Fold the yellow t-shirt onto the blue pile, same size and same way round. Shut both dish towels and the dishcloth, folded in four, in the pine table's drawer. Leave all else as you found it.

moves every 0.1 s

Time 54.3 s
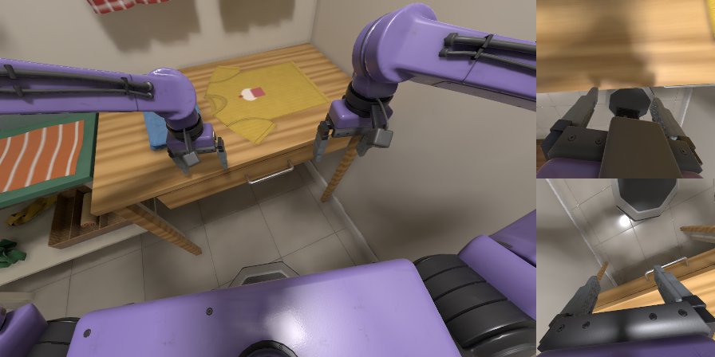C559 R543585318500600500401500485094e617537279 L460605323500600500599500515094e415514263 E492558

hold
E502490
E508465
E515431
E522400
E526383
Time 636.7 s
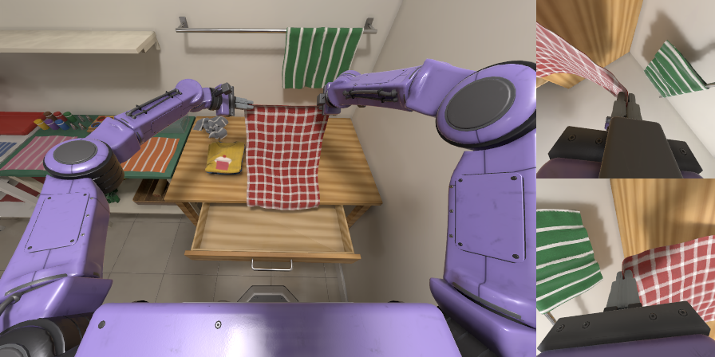C555 R555607411500570571500571430002e571534297 L487604408579543544500428570006e417570305 E500554

hold
hold
hold
hold
hold
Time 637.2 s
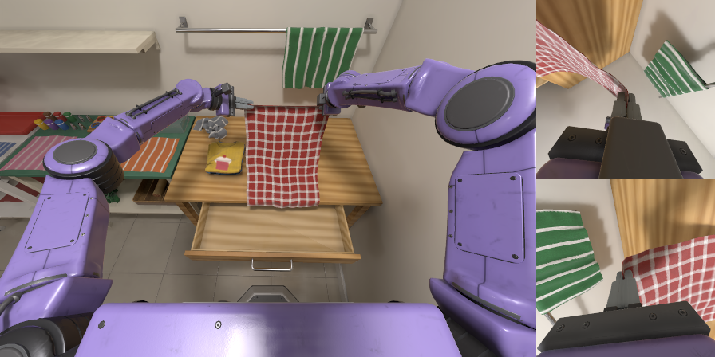C555 R555607411500570572500572430002e571534297 L487604408579543544500428570006e417570305 E500554

hold
hold
hold
hold
hold
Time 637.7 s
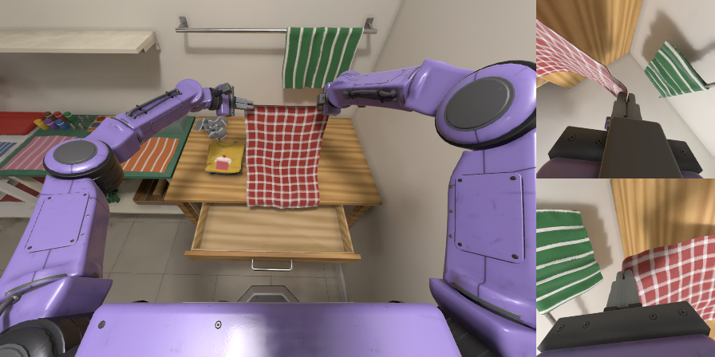C555 R555607411500570572500572430002e571534297 L487604408579543544500428570006e417570305 E500554

hold
hold
hold
hold
L499499500
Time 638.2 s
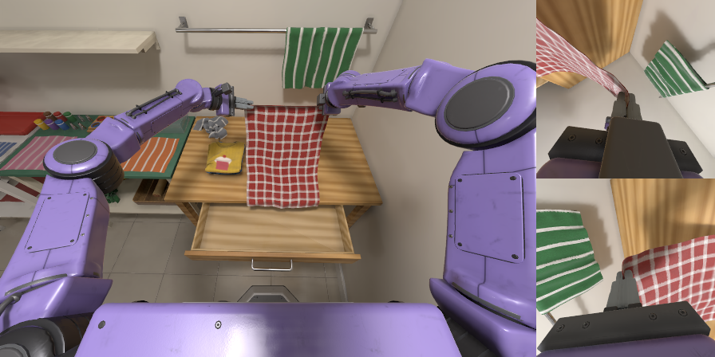C555 R555607411500570572500572430002e571534297 L487604408579543544500428570006e417570305 E500554

hold
hold
hold
hold
hold
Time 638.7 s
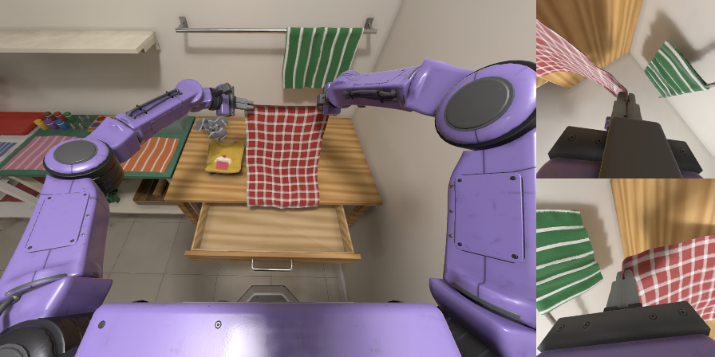C555 R555607411500570572500572430002e571534297 L487604408579543544500428570006e417570305 E500554

hold
Re493499500
Re486497499
R501499501e480496499
Re478496499
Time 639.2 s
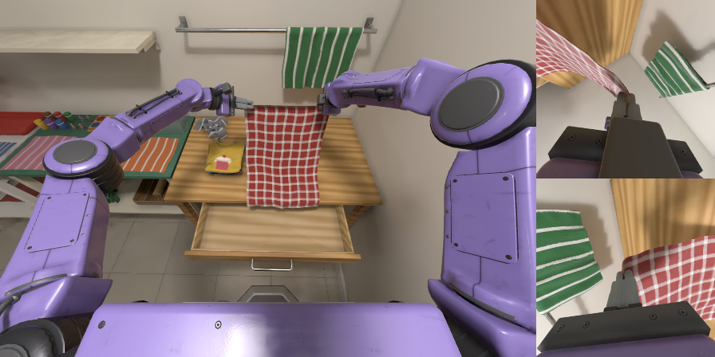C555 R555607411500570571500571430002e568533297 L487604408579543544500428570006e417570305 E500555

Re478497499
R501499500e479498498
Re480499498
Re480500498
Re481501499
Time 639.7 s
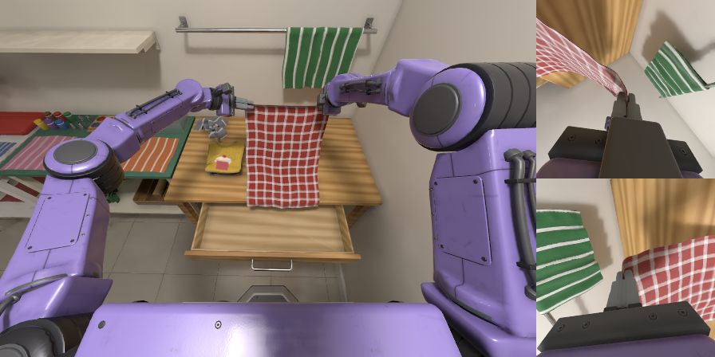C555 R555607412500570571500571430002e560533296 L487604408579543544500428570006e417570305 E500554

R501500500e482501499 L498499500
R501506500e486504501 L499506501
R501514500e491507504 L499515502
R501526500e496512507 L499528503
R500535500e498516510 L499537504
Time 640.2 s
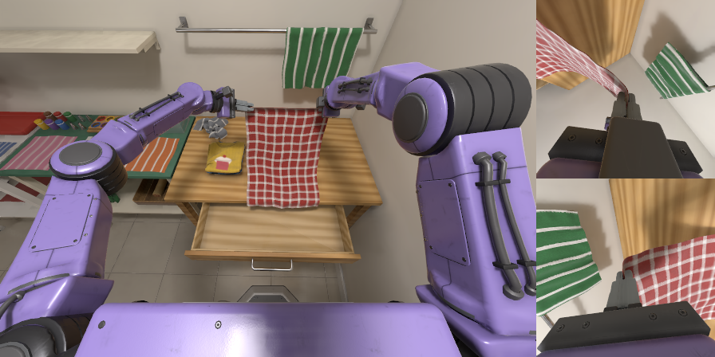C555 R555611412500570572500572430002e556535297 L487608409579543544500428570006e418572305 E500554

R500542500e499520511 L500544503
R500545499e500522512 L500546500
R500546496e501522512 L499547497
R500547493e500521510 L499547493
R500546489 L499546489
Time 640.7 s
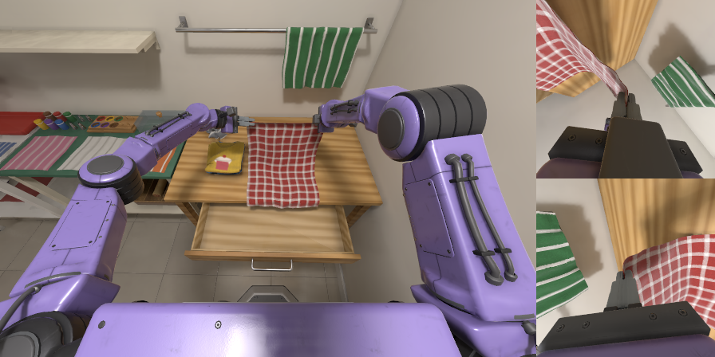C555 R555628411500570571500571430002e556543302 L487626408579543544500428570006e421583305 E500554

R500544486 L499544486
R500540480 L499540480
R500537474 L499537474
R500533467 L499533467
R500531463 L499530463
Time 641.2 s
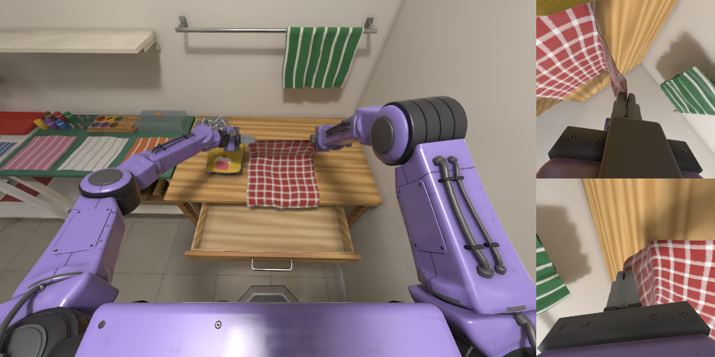C555 R555645402500570572500572430002e556547303 L487642400578543544500428570006e415590302 E500554

R500529461 L499529460
R501527460e507498500 L499527460e471513481
R501526460e507498500 L500526459
R501525460e506499500 L500524459500500500500
R500524460e502501501 L500523459
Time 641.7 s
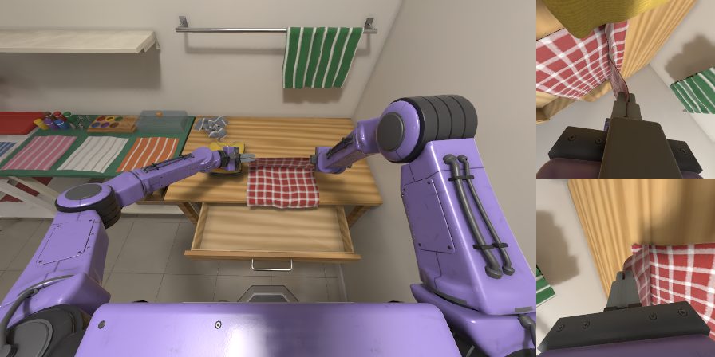C555 R555656387500570572500572430002e558546303 L487653384578543545500428570006e403595295 E500554

R500524459e500503501 L499523458
R500524459e498505502 L499524459
R500525460e497508503 L499525460
R500526461e497511504 L500526461
R501527461e495513504 L500526461
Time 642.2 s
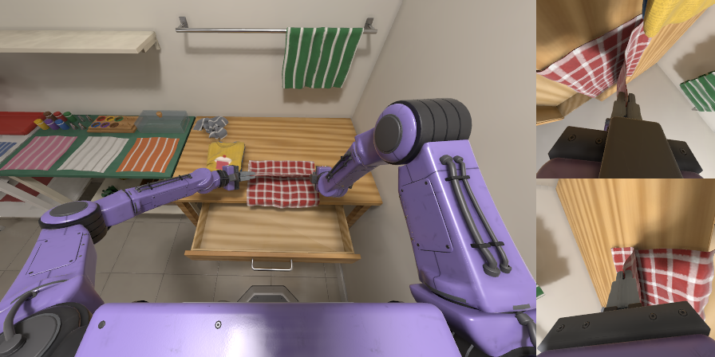C555 R555666370500570572500572430002e558548304 L487663368578543545500428570006e396600287 E500554

R501527461 L500527461
R501527462e500519506 L500527461
R500528462 L499528462
R500528463 L499528462
R500524469 L499524468
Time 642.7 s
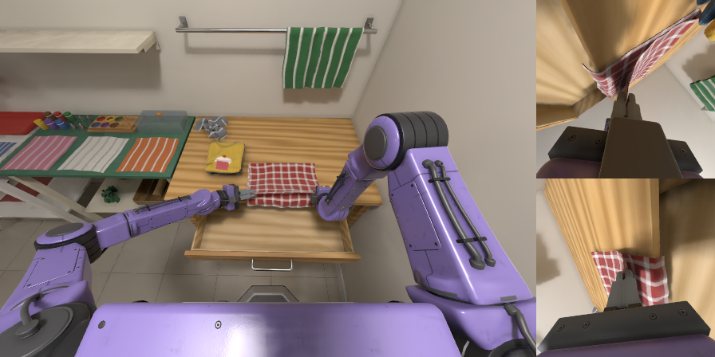C555 R555677355500570572500572430002e557555306 L487675352578543545500428570006e392609277 E500554

R500519476 L499519475
R500511485 L500511485
R501506492 L500506492
hold
hold
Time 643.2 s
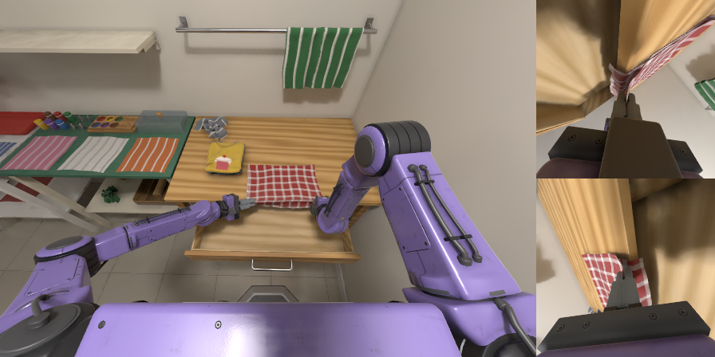C555 R555682348500570572500572430002e555560307 L487680346579543545500428569006e391613272 E500554

hold
hold
hold
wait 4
R500500500
hold
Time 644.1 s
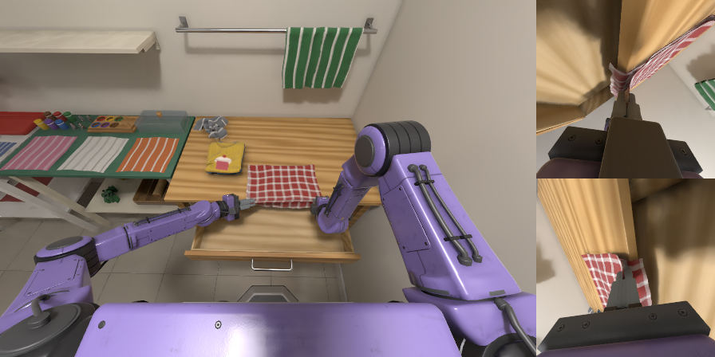C555 R555682348500570572500572430002e555560307 L487680346578543545500428570006e391613272 E500554

hold
hold
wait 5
R500500500500500500510 L499500500500500500510
R500498501500500500508 L500498501500500500504
R500497502500500500508 L500497502500500500503
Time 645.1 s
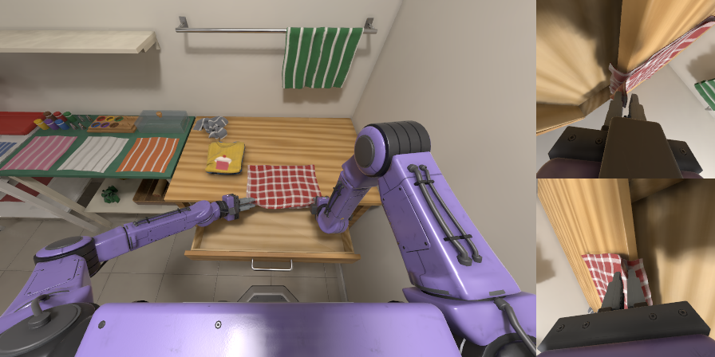C555 R555682348500570572500572430010e555560307 L487680346578543545500428570009e391613272 E500554

R500496504 L501495504
R500495504500500500517 L500495504500500500509
R500495505 L500495504
R500495504 L500495504
hold
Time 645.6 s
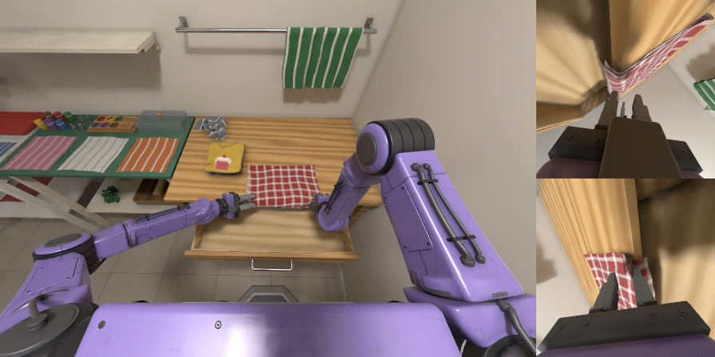C555 R555680350500570572500572430029e556558307 L487678347578543545500428570028e391611273 E500554

hold
hold
hold
hold
hold
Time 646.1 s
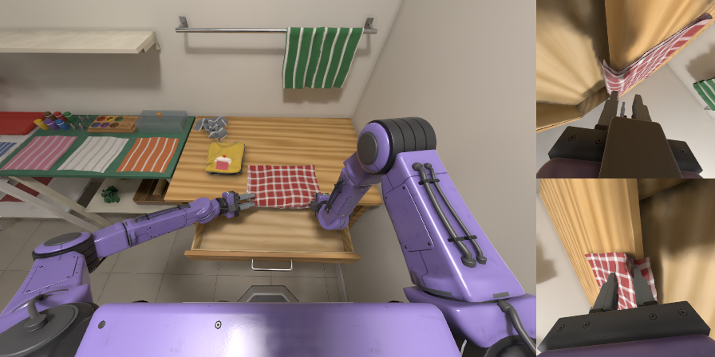C555 R555680350500570571500571430029e556558307 L487677348578543545500428570028e391611274 E500554

R500497492500500500504 L497497493500500500506
R500493484500500500513 L494495486500500500518
R500487476e500488497 L491492478
R500482474500500500503e500483495 L489491474500500500514
R500479480497500500500 L489493475
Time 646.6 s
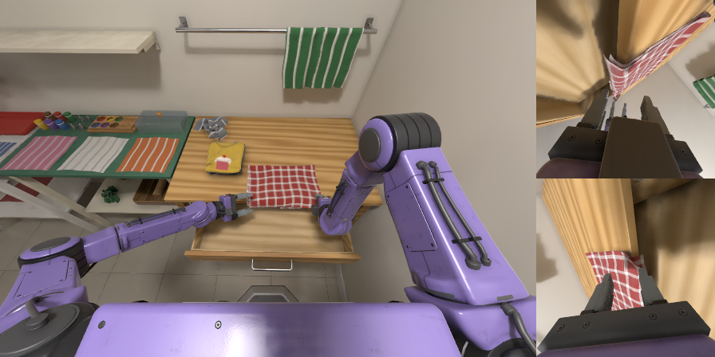C555 R555677344500570571500571430045e555554306 L484676342578543545500428570060e387609270 E500554

R500476488493500500503 L490496480500500500514
R499472496490500500500 L491498485
R498469498488500500503 L492500488500500500514
R497465500487500500500 L493500489
R497463500487500500500 L494500492500500500506
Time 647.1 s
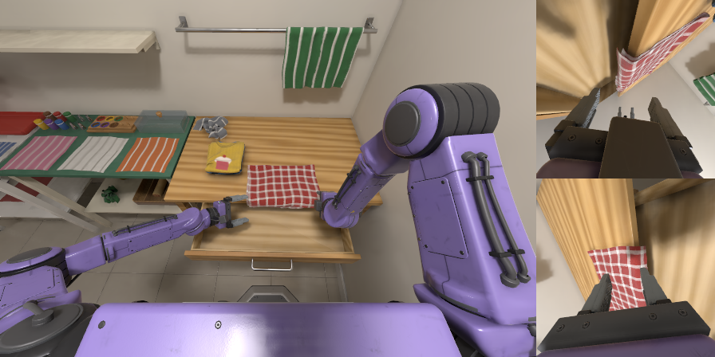C555 R555665341500578562500562422051e557538299 L481674335578543545500428570088e383607264 E500554

R498466501488500500500 L495500494
R498472501491500501500
R499483501
R499492501497500500500
L500500500
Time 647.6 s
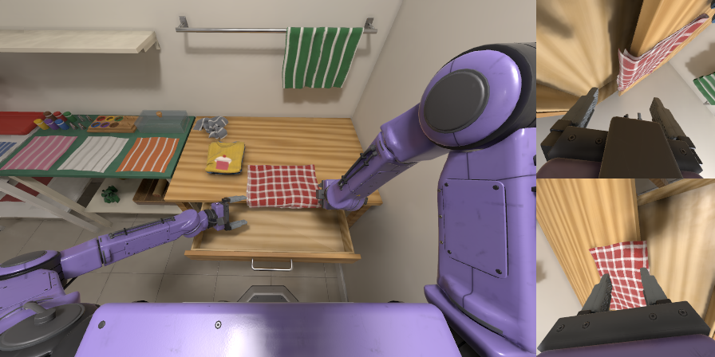C555 R554655341500585553500553415051e558527292 L479674334578543545500428570094e382607262 E500554

R500499501
hold
hold
hold
hold
R499500500 L501500500 B500500502
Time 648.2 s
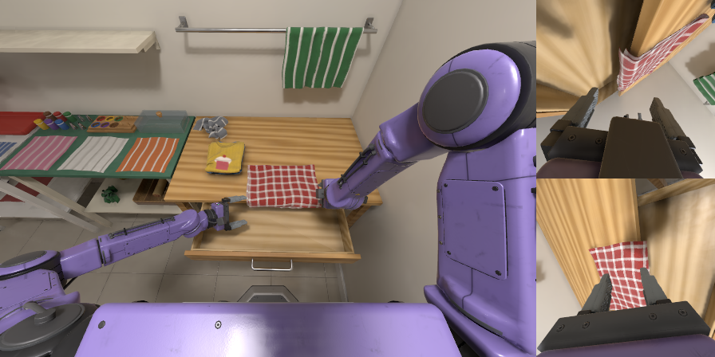C555 R554655342500585552500552415051e557527291 L479674334578543545500428570094e382607262 E500554

R498500500 L502500499500501500500 B501500504
R497500501 B502500506
R496500502500499500500 L503500499 B502500508
R495500503 L504500499500501500500 B502500510
R495500502500498500500 L506500498 B502500512
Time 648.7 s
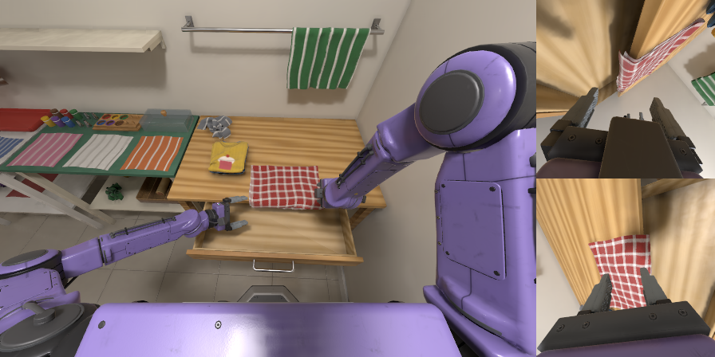C555 R553655342500585552501552415051e557527291 L480674334579543544501428570094e382607263 E500554

R495500502 L508499497500502500500 B503500513
R495500502 L510500497500503500500 B503500515
R495500502500499500500 L512500497500503500500 B504500517
R495500502 L513500497500503500500 B504500518
R496500501500499500500 L514500497500504500500 B505500519
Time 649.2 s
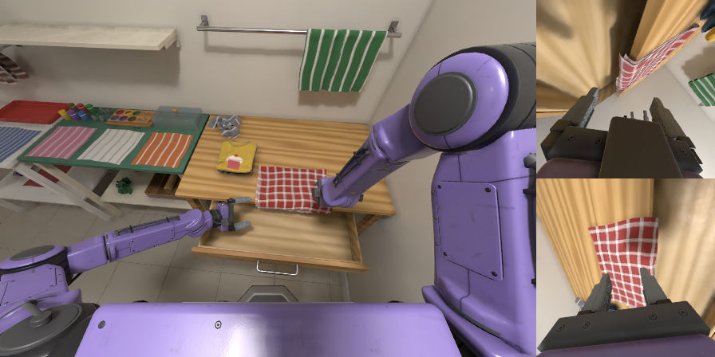C555 R551655343499585552502552415051e556527291 L485674332580543541503428570094e384607266 E500554

R496500501 L516500497500504500500 B505500521
R497500501500499500500 L518500496500505500500 B505500522
R497500501 L519500496500505500500 B505500523
R497500501500499500500 L520499495500505500500 B505500523
R497500501 L521500495500505500500 B505500524
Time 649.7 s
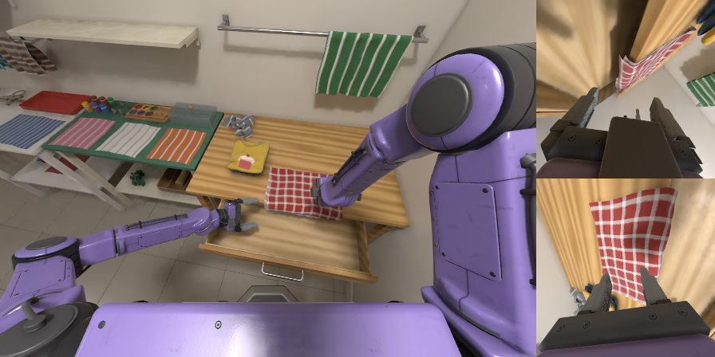C555 R549655343498585552503552415051e555527291 L492674331583543536508428569094e387608271 E500554

L521500495500505500500 B505500525
R498500501 L522500494500506500500 B506500526
L522500494500506500500 B506500526
R498500501 L523500493500506500500 B506500526
L524500493500506500500 B506500526
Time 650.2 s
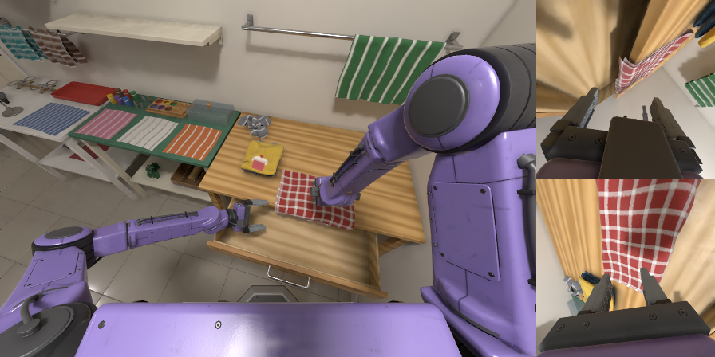C555 R549655344498585552503552415051e554527291 L501674328586543529513428568094e392608277 E500554

L524499492500506500500 B506500525
R501499499 L524500492500506500500 B505500525
L523500492500506500500 B505500524
L522500491500506500500 B505500524
R502500499 L522499492500506500500 B506500523
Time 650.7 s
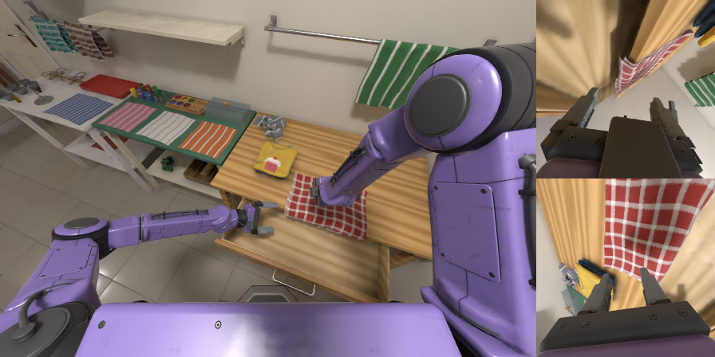C555 R549655344498585552503552415051e554527291 L511674325588543522519428567094e397608283 E500554

L521500492500506500500 B505500522
R502500500 L521500492500506500500 B505500520
R503500499 L521500492500506500500 B504500519
L519499491500505500500 B504500518
R503500498500501500500 L518499492500505500500 B504500517
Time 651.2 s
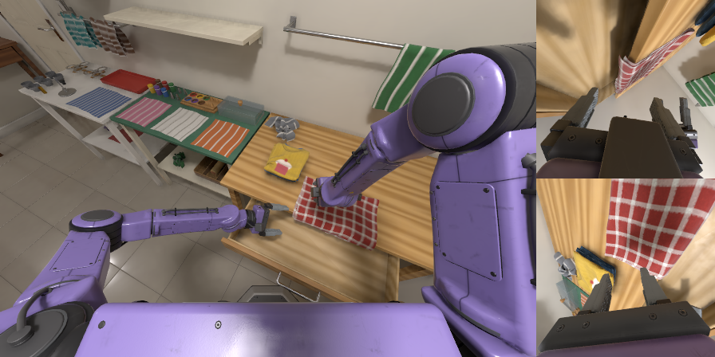C555 R550655343498585552503552415051e555527291 L519674322589543514524428565094e403608287 E500554

R503500498 L516500492500505501500 B504500515
R504500499 L515500494500504501500 B503500513
R505500499500501500500 L514500494500504500500 B502500511
R505500498 L512500494500503500500 B502500510
R505499497 L511500494500503500500 B502500508
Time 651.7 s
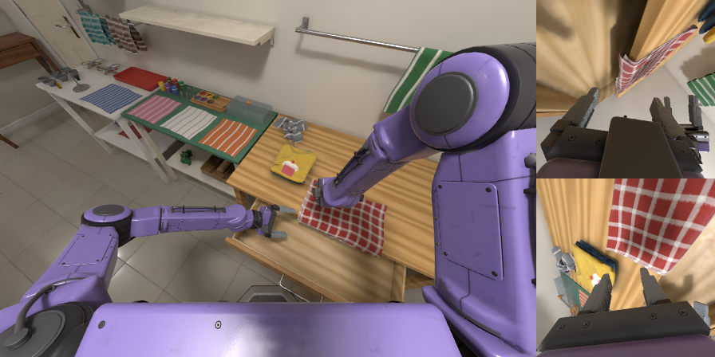C555 R551655343499585552502552415051e556527291 L525674319590543509528428564094e407608290 E500554

R505500498500501500500 L509500496500503500500 B501500506
R505500498500502500500 L508500498 B501500504
R505500498 L507500498500502500500
R505500497 L505499498
R505500498500501500500 L504500498500501500500
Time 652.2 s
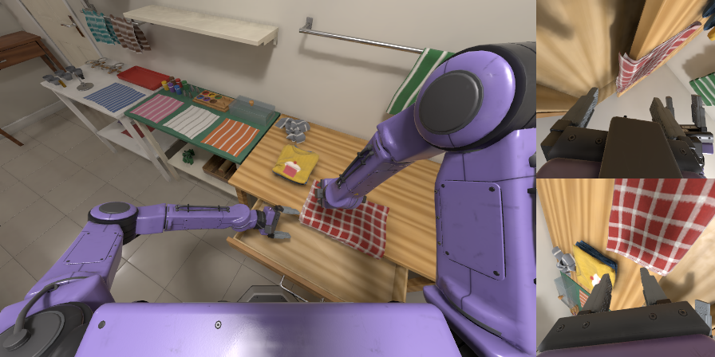C555 R553655342500585552501552415051e556527291 L528674318590543507530428563094e410608292 E500554

L503500499500501500500
L502500499
R501500499
hold
hold
R500499500
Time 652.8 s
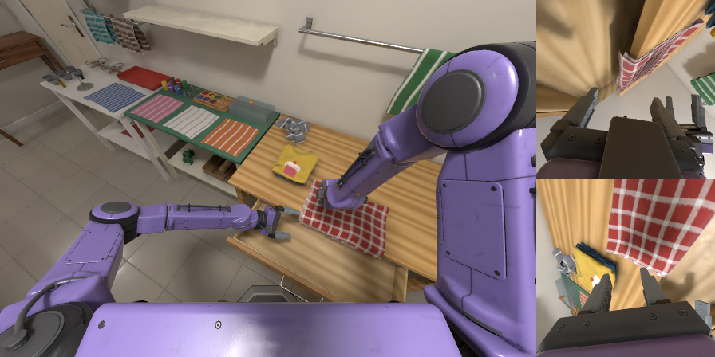C555 R554655342500585552500552415051e557527291 L528674318590543506530428563094e410608292 E500554

Re505500501
hold
hold
hold
hold
R500499500 L500499500
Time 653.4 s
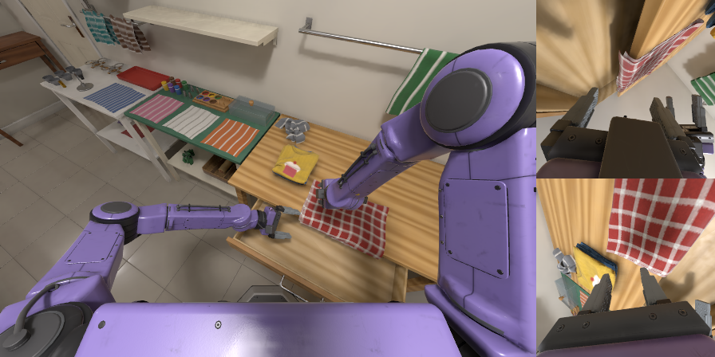C555 R554655342500585552500552415051e558527292 L528674318590543506530428563094e410608292 E500554

Re499500496 Le499500502
Re499501492 Le497501504
Re499503488 Le496503505
Re499504485 L500499500e496503506
Re499504483 Le495503507
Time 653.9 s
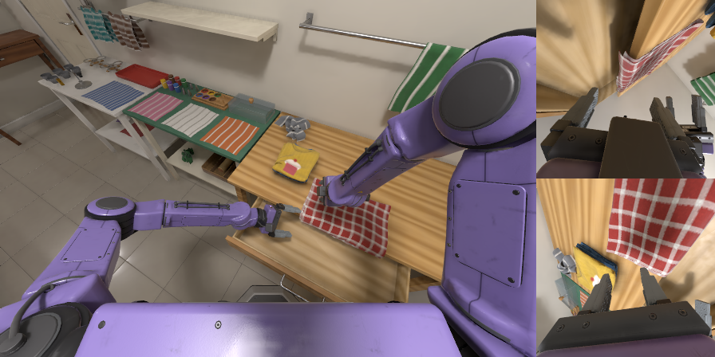C555 R554650342500585552500552415051e558523289 L529669318590543506530428563094e409604294 E500554

R500499500e498506480 Le495503508
Re498507479 Le495504508
Re498508478 Le496504507
Re498509478 Le496504507
Re497509480 Le497503506
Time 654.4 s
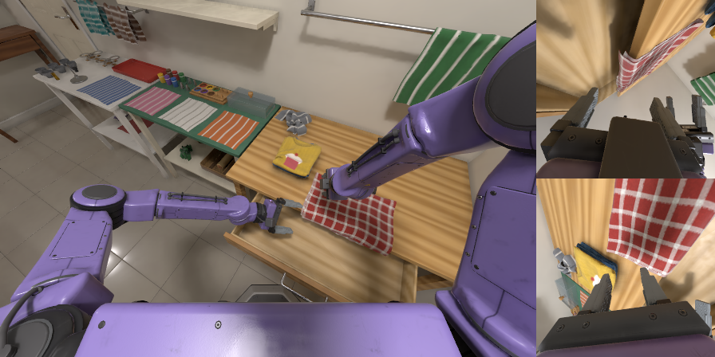C555 R554639342500585552500552415051e557515280 L528659318590543506530428563094e407595296 E500554

R500501500e497509482 L500500500e498503505
Re498508486 Le498502504
R500501500 L500501500
hold
hold
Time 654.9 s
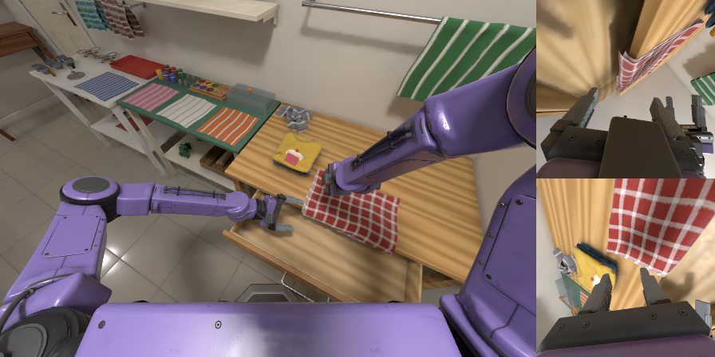C555 R554634342500585552500552415051e557512275 L528654318590543506530428563094e407591298 E500554

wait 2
L502499498500501499500
L505498494500502499500
L510496488500504497500
L515494481501507496500e503514498
L519493475501509494500e504521496
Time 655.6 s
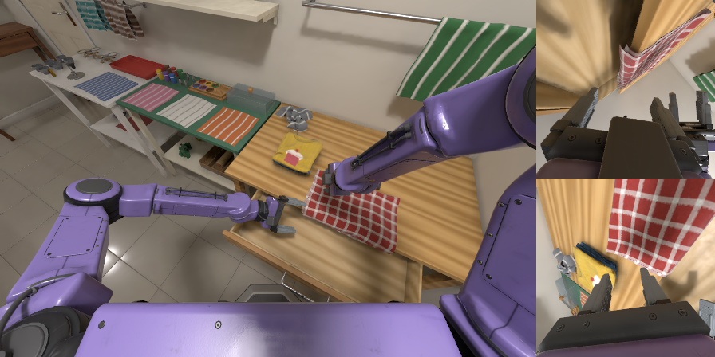C555 R554634342500585552500552415051e557512275 L531653315591541503531427561094e407593298 E500554

L522492470502511493500e506526495
L524490466502512493500e507529493
L525490464503512493500e509533490
L525490464503512494500e509536487
L524492466504510494500e510538484
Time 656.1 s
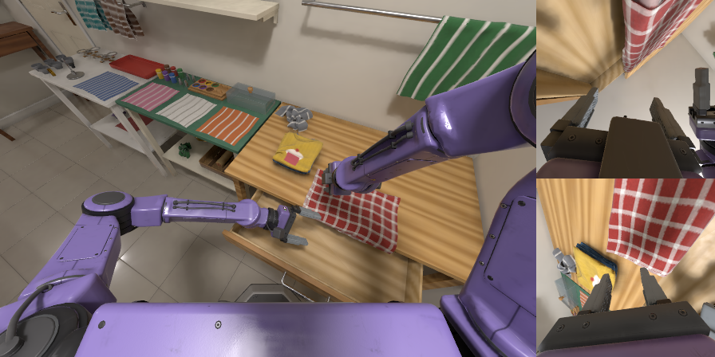C555 R554634342500585552500552415051e556512274 L541649302594533489533423554094e410604295 E500554

L522494471506508496500e511540481
L519497478507505498500e511541477
L517500487508502500500e511542473
L514504497508498502500e511541470
L510508508508493504500e511538468
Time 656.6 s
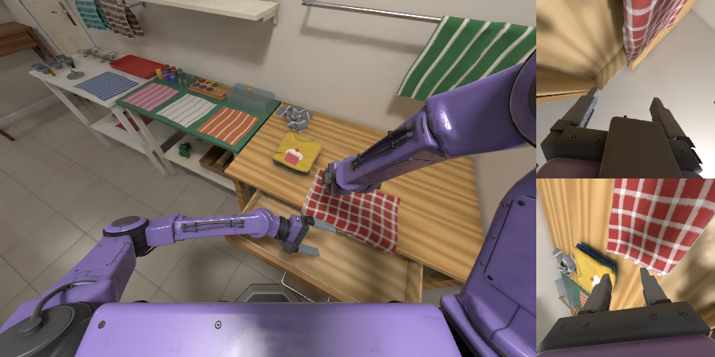C555 R554634342500585552500552415051e556512274 L548647294594531485535417544094e415620286 E500554

L506512518508488505500e511536466
L501514528507484507500e510533465
L495517534506480508500e510530464
L489518539505478509500e509526464
L484519541504476509500e508523464
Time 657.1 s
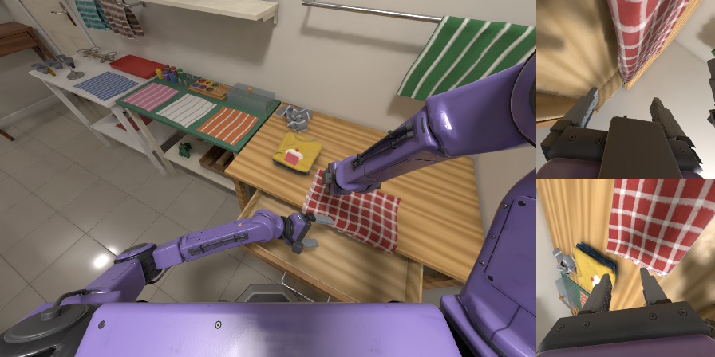C555 R554633342500585552500552415051e557512274 L549653304591541508534416543094e419633272 E500554

L480519541503476508500e508520466
L477518538503477508500
L476516533502479507500
L478513527502482506500
L481511520501486505500
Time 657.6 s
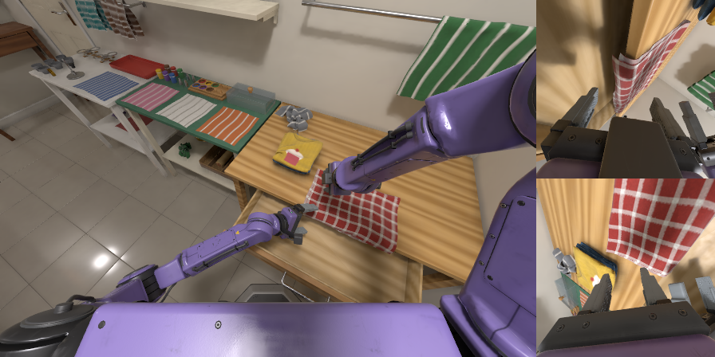C555 R554634342500585552500552415051e557512274 L540660319580549535528418550094e422639260 E500554

L487508514501491503500
L493504508501495502500
L497502503
hold
hold
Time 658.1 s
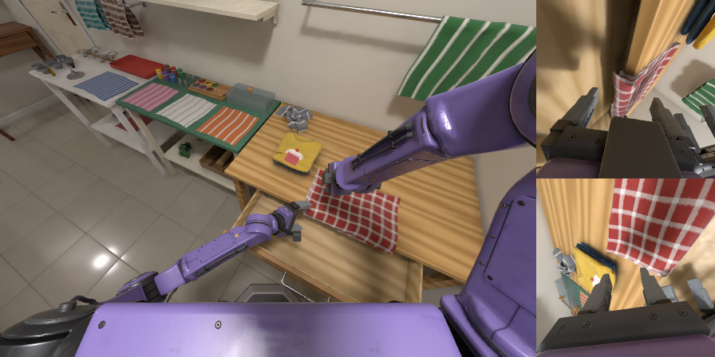C555 R554634342500585552500552415051e557512274 L536662322575551542526419552094e423641257 E500554

hold
R499500500
R493502500499497501500
R481506501496491502500
R464512502491483503500
R447515503487474504500
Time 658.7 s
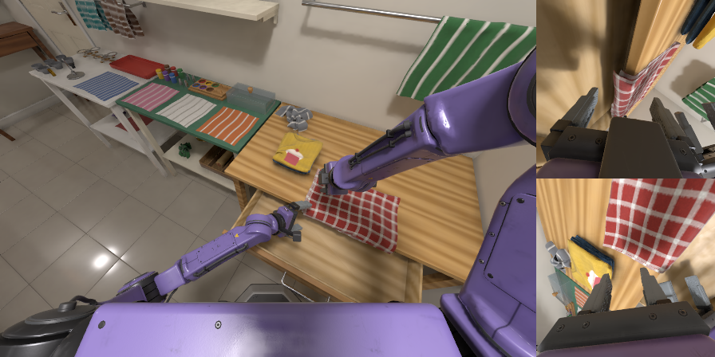C555 R549635342495587549506549413051e558513276 L536662322575551542526419552094e423641257 E500554

R435516502485466504500
R431513503485459504500e529526532
R436509506486456503500e536532536
R450503513488455501500e541539537
R471499524492457497500e542545535
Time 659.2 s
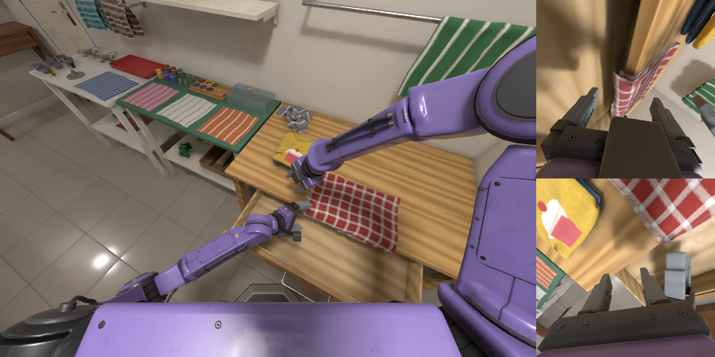C555 R523640344472594520551532421051e568523289 L536662322575551542526419552094e423641257 E500554

R496497536496461493500e543549531
R522497546499468489500e542551526
R546498553501475486500e539551521
R565501553502483483500e535548515
R577504548502489482500e531542509
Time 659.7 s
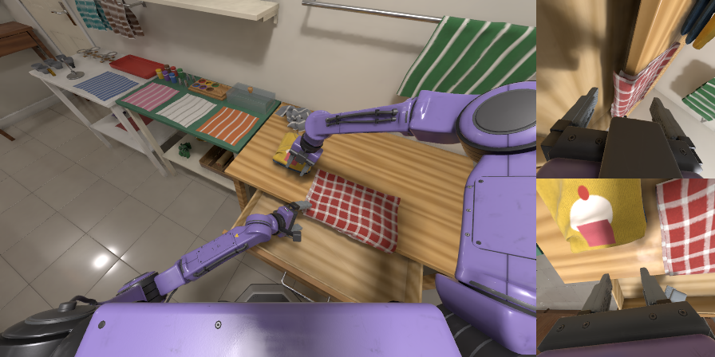C555 R531639361481598505585519451051e584543299 L536662322575551542526419552094e423641257 E500554

R580505540501494482500e526537505
R573505529500498484500e520529503
R556504519500499487500e514521501
R535502510500500492500e508512501
Re504505500
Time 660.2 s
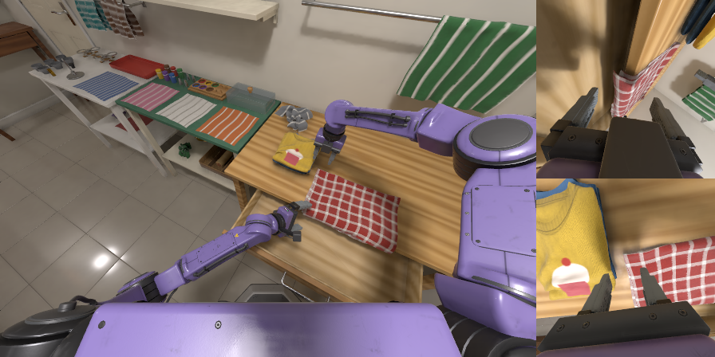C555 R558641373501600505590501455051e592555301 L536662322575551542526419552094e422641257 E500554

hold
R500500500500500499500
hold
hold
R500503499 L502504501
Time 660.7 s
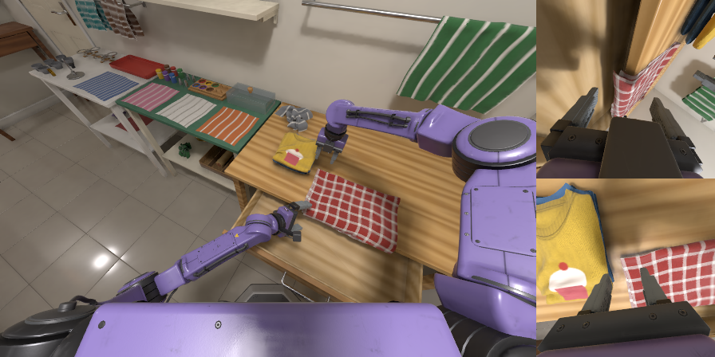C555 R559641374503600505589500455051e592555301 L536662322575551542526419552094e423641257 E500554

R500506499 L504509503
R500510498 L507515506
R500514498 L509519508
R500517498 L511519510
R500519498 L512516511
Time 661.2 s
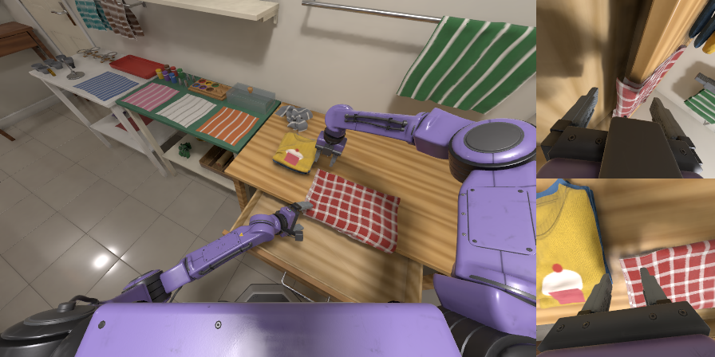C555 R559645373503600505589500455051e592557301 L539668325575551542526419552094e426641259 E500554

R500520497 L513512514
R499522495 L515509516
R499524495 L516506518
R499525496 L516503519
R500525497 L515502519
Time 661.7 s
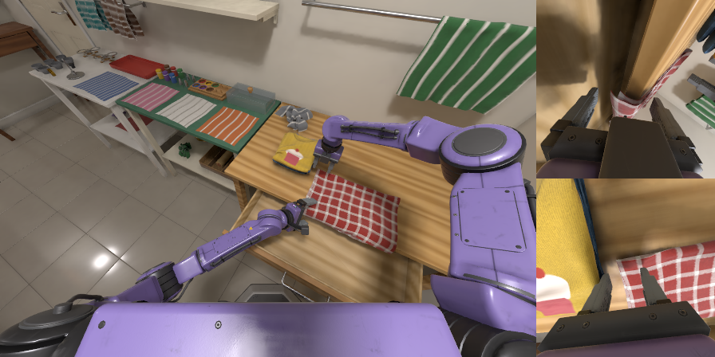C555 R559655371503600505589500455051e592561303 L545672331575551542526419552094e433640264 E500554

R500523499 L515501519
R500519500 L513500516
R500514500 L509500513
R500508500 L505499508
hold
